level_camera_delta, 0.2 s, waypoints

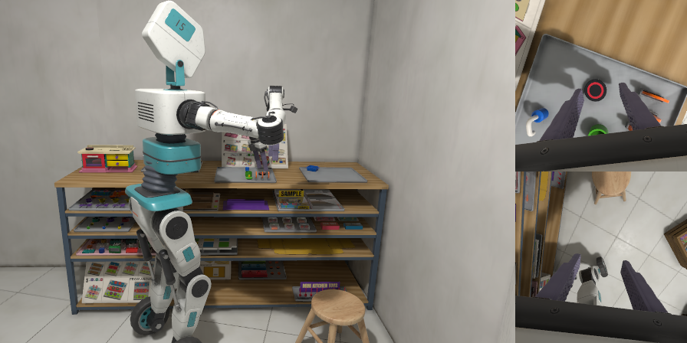R 74 325 1497, 0 100 0, 16 0 -99, 70. L 42 513 2037, 24 96 16, 53 1 -85, 62. Base. Camera 565, 1 26 97, 100 -2 0

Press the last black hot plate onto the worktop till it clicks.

R500500500 L500504503500500500500 B500500500
